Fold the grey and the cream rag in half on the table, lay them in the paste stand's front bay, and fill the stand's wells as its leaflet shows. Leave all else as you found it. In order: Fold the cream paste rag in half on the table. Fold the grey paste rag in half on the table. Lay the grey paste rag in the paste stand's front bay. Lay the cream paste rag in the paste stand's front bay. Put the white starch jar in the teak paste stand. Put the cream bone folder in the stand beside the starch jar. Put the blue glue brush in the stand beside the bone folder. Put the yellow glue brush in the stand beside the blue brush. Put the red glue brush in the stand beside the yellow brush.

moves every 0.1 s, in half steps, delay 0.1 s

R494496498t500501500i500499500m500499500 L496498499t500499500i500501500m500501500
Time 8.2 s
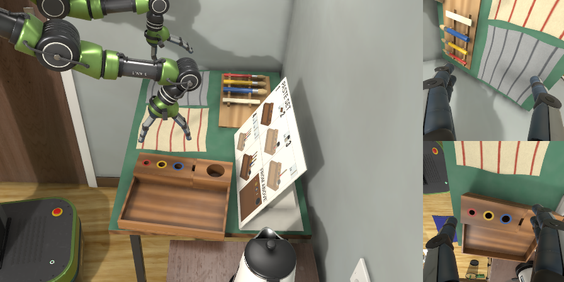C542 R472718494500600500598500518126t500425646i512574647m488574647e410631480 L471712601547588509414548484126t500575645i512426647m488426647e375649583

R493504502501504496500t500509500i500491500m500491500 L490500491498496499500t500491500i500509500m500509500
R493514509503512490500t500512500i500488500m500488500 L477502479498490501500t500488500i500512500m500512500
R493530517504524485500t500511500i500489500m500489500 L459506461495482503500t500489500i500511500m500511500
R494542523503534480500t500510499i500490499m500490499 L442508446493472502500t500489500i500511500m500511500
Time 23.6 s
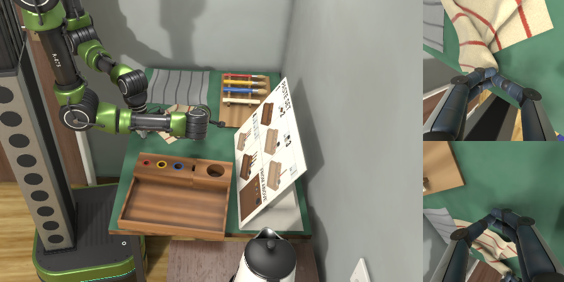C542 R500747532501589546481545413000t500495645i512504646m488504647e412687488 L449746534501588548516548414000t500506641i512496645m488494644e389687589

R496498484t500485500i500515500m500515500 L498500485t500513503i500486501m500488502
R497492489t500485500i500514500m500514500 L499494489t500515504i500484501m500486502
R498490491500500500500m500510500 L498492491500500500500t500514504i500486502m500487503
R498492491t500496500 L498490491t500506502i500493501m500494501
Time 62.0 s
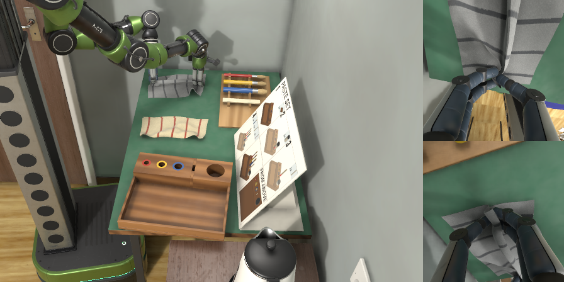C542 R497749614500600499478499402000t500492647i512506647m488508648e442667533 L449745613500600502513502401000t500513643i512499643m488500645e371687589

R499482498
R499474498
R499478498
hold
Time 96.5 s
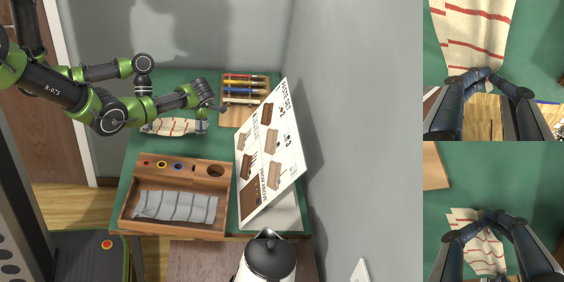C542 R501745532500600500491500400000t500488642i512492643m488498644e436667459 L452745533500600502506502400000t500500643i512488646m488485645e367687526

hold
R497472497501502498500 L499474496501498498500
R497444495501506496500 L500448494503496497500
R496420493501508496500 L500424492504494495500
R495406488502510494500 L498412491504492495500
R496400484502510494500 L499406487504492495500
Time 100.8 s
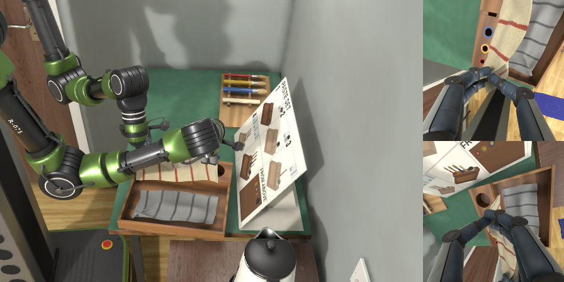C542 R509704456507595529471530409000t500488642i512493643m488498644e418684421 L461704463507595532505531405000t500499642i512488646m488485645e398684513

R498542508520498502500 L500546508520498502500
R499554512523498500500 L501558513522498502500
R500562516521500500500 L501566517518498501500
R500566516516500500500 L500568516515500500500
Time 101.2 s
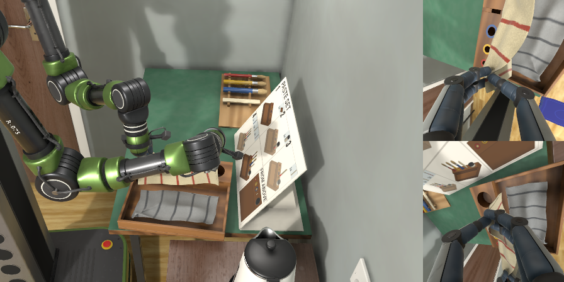C542 R509711458505592539471539413000t500488642i512493643m488498644e417684420 L461711464506590542506542409000t500499642i512488646m488486645e398684512

R498570499 L496568499
R494568478502500499500 L494568478502500499500
R492566456496500499500 L492566456494500498500
R490564441489500501500 L491564442489500501500
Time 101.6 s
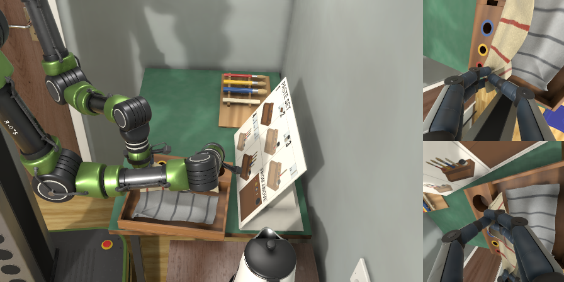C542 R509722457505590544471544415000t500488642i512493643m488498644e415685420 L461723464506588546506546411000t500499642i512488646m488486645e397685513

R490562433483500501500 L489562435483500501500
R490562433479500502500 L490562433479500502500
R488562432477500502500 L490562433477500502500
R487560434476500504500 L489560435474500503500
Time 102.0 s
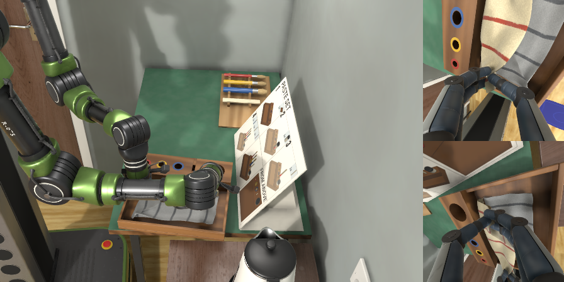C542 R508733446504593536471536411000t500488642i512493643m488498644e414685418 L460733453505592539506539408000t500499642i512488646m488486645e398684511

R490554439477500502500 L490554441477500502500
R491544450481500503500i500491494 L491546450479500502500
R493526467485500502500t500509497i500499498m500495497 L493528467485500502500t500492495i500511496m500510497
R495508482489500501500t500499501i500514502m500509501 L495510482489500501500t500508500i500501499m500502499
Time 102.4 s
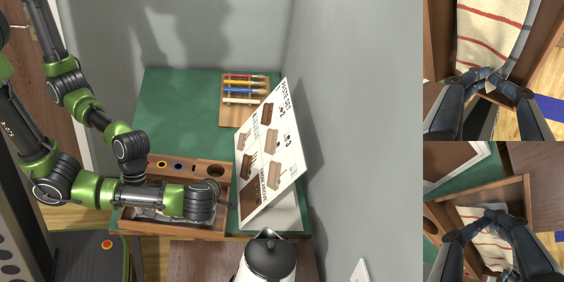C542 R506741437503596526471526408000t500488642i512493643m488498644e414685417 L459741444503596529505529404000t500499642i512488646m488485645e398684509

R498496493t500492503i500523503m500519502 L496496493492500500500t500520503i500494501m500496501
R497490497494500500500t500490504i500523503m500520502 L497490497t500521503i500492501m500495501
R498490499t500491503m500517501 L498488499494500500500t500517503
R498490499496500501500t500496501m500507500 L498490499t500507501i500496501
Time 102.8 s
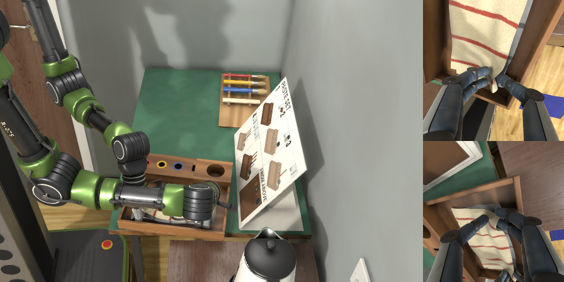C542 R506742434502598521471521407016t500482645i512514646m488515646e414685417 L458742441503597524505523403017t500517645i512483646m488483646e398684509

R498492499t500499500m500502500 Lt500501500
L498496501
hold
hold
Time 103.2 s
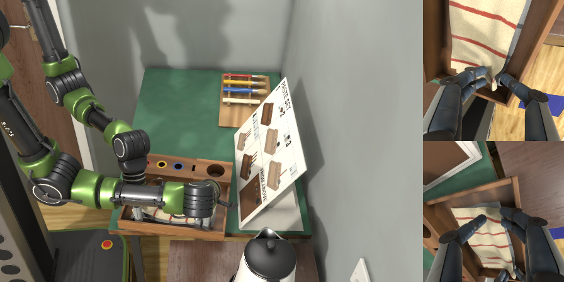C542 R506741434502598520470519406023t500479646i512519646m488519646e414685417 L458741441503597522505522403022t500521645i512481647m488481646e398684510

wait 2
R498480501 L496478505
R498464501 L493460510
R498450501 L480460521
R498446501 L469478531
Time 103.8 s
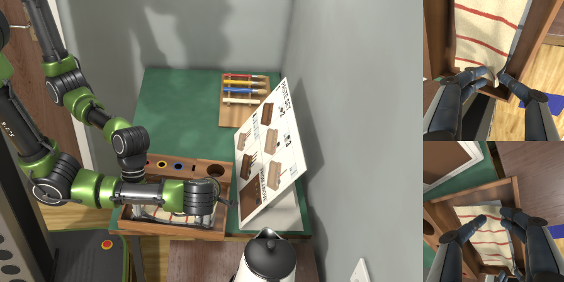C542 R506739434502598520471519406023t500479646i512519646m488519646e414685417 L458739441503598522505522403022t500520645i512481647m488481646e397684510

R498450501 L469506529
R498460501 L476528518
R498472501 L486538506
R499482502 L492540500
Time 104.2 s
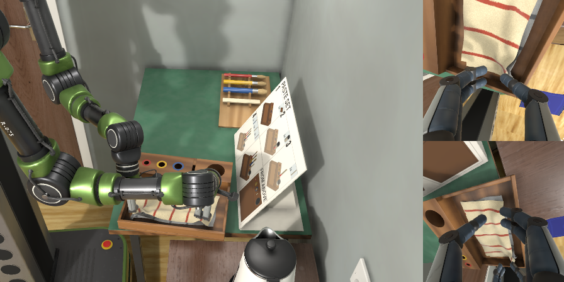C542 R506730434502598520470519406023t500479646i512519646m488519646e414685417 L453738445503598522505522403022t500520645i512481647m488481646e394685514

L495532496
L495520496
L496502499
L499486504
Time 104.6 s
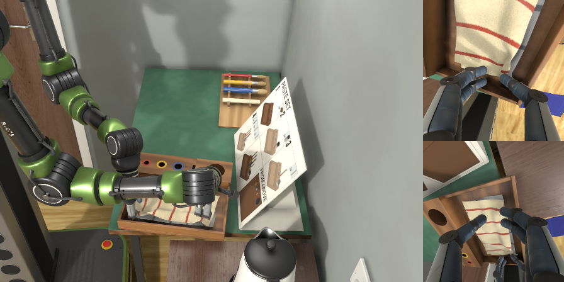C542 R506729434502598520470519406023t500479646i512519646m488519646e414685417 L453743445502597522505522403021t500520645i512481647m488481646e393685514

L502462507
L506444510
L507436512
L507438512
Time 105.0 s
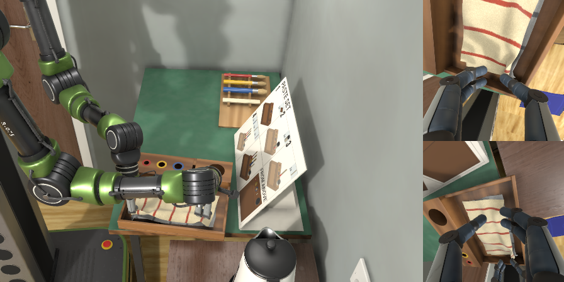C542 R506729434502598520470519406023t500479646i512519646m488519646e414685417 L453738445503598522505522403022t500520645i512481647m488481646e393686515

L504456509
hold
L499490504
hold
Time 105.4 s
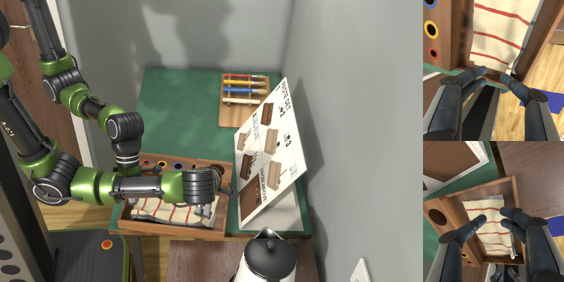C542 R506729434502598520470519406023t500479646i512519646m488519646e414685417 L454731447503598522505522403022t500520645i512481647m488481646e394685515

hold
hold
R499480502t500492500i500509500m500508500 L500474506499500498500t500507500i500493500m500493500
R500460506499500498500t500483500i500517500m500517500 L505448518
R508436523496496493500t500479500i500522500m500522500 L519428545500500494500
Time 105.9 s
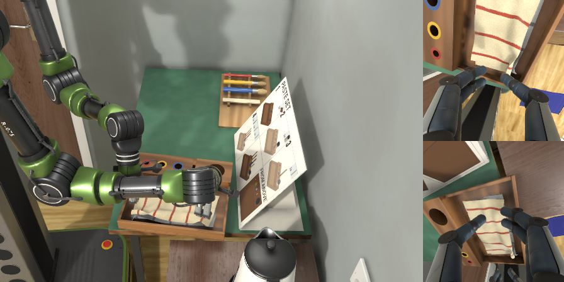C542 R506728434502598520470519406025t500478646i512520647m488520646e414685417 L454730447503598522505522403024t500521645i512480647m488480647e394685515

R517424542493494488500 L531420573499500489500
R526420561492490483500 L541422597499500487500
R533424574491490481500 L546428610499498487500
R537432583491490481500 L548436617499498487500
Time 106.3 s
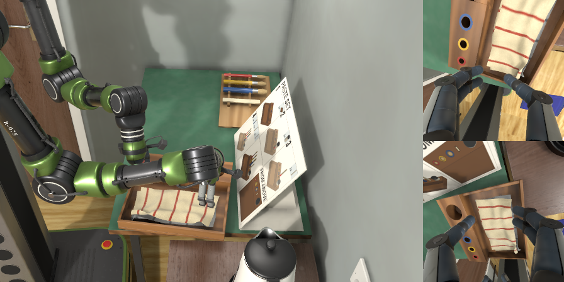C542 R510716441508598516475518405066t500458646i512541647m488541646e416685419 L460717458508597521506520402036t500527645i512474647m488474647e393686518

R540438588491490479500t500499500 L551442620500498485500
R541444592493490481500 L551446622502498486500
R542448595493490481500 L550450624502498484500
R543450597493490481500 L550454624502498486500
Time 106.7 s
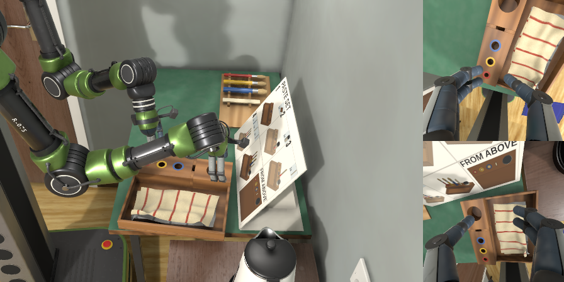C542 R516707453517598512482515403067t500457646i512542647m488542646e421683422 L468708475515597520508519402036t500527645i512474647m488474647e391687523

R543454599493490481500 L552458627502498484500
R541456599493490481500 L551462629502498486500
R541458599493490481500 L549462628502498484500
R541460599493490479500 L549464628502498484500
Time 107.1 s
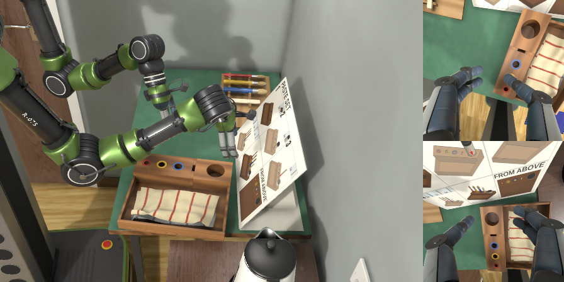C542 R524699470527596509489512401067t500457646i512542647m488542646e428680428 L478701498523595520511518402036t500527645i512474647m488474647e391687526

R541462599493492479500 L549464628502498484500
R541462599493492481500 L549466628502496486500
R543462599493492481500 L549468628502496486500
R543462599493492481500 L547468629502496484500
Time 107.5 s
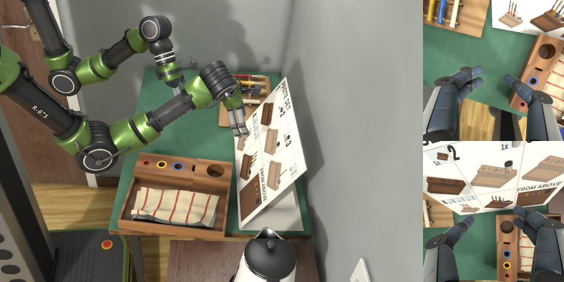C542 R532693486536593506495508400067t500457646i512542647m488542646e435676436 L486695519531593521514517403036t500527645i512474647m488474647e394687529

R540464601493492481500 L547468629500498484500
R538462600493492481500 L547468629500498484500
R538464600493490481500 L547468629500498484500
R538464596495490482500 L545470629502498484500
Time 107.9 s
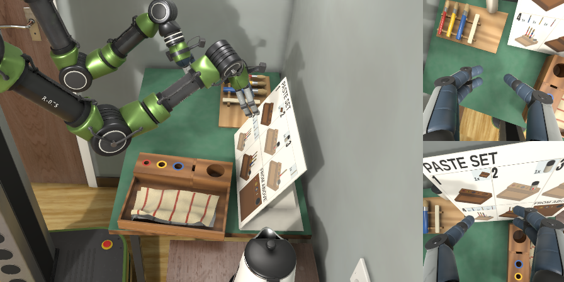C542 R539687503545589504500504400067t500457646i512542647m488542646e441670445 L495690540538590521517516403036t500527645i512474647m488474647e399686533

R535466591495492482500 L542470626502498484500
R529470575496494484500 L536474608502498486500
R522476556497496487500 L527478582501498488500
R511486534 L515486550
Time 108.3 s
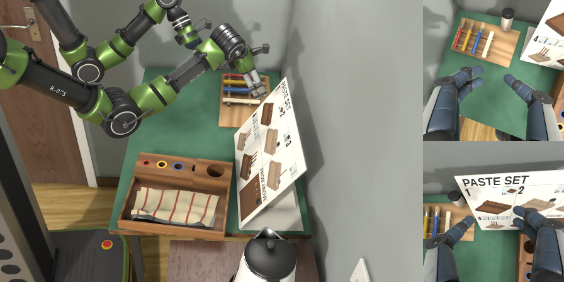C542 R545682517553585503505500400067t500457646i512542647m488542646e446663453 L502686560545586522519514403036t500527645i512474647m488474647e406684539

R504492514499498496500
R499496502
hold
hold
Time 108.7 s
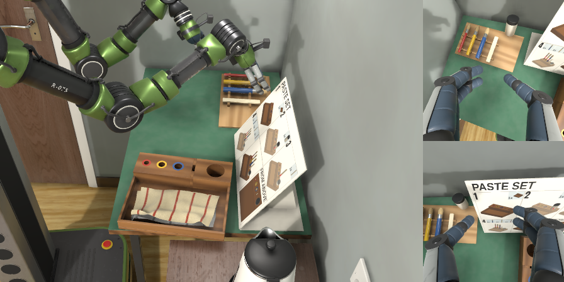C542 R547681520555584503506500400067t500457646i512542647m488542646e447661456 L504684565547585522520514403036t500527645i512474647m488474647e408683542

hold
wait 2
R497498495 L497498495
hold
hold
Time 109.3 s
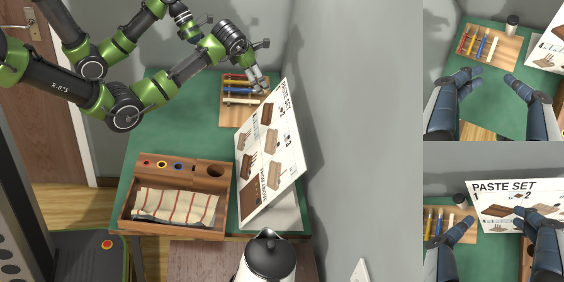C542 R547681520555583503506500400067t500457646i512542647m488542646e447661456 L504685565547585522520514403036t500527645i512474647m488474647e408683541

hold
hold
hold
B501505499
B504515496
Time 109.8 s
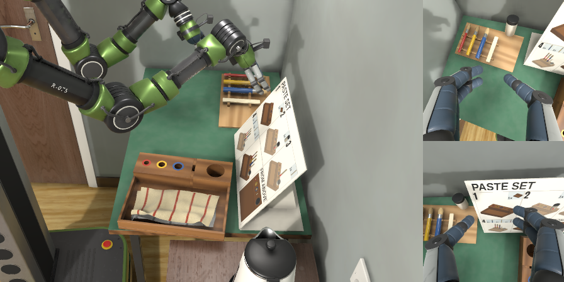C542 R547681520555584503506500400067t500457646i512542647m488542646e447661456 L504685564547585522520514403036t500527645i512474647m488474647e408683541

R498498501 B506526493
B508536491
B511544489
B513551487
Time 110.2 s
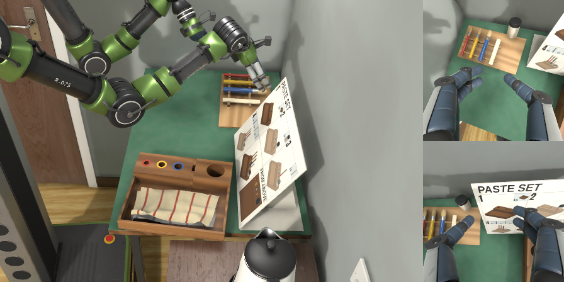C542 R549681526555584502504500400067t500457646i512542647m488542646e448661465 L507684571548585522518515403036t500527645i512474647m488474647e410683551

B514555486
L499498498 B514558485
B514559485
B514557485
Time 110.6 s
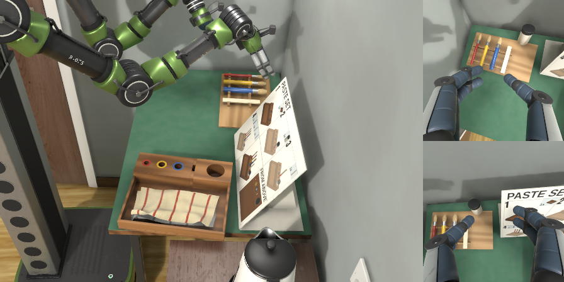C542 R554681544555584500500500400067t500457646i512542647m488542646e451661485 L514685590549585519514514402036t500527645i512474647m488474647e417683573

B514554486
B512549488
B510542490
B508533492
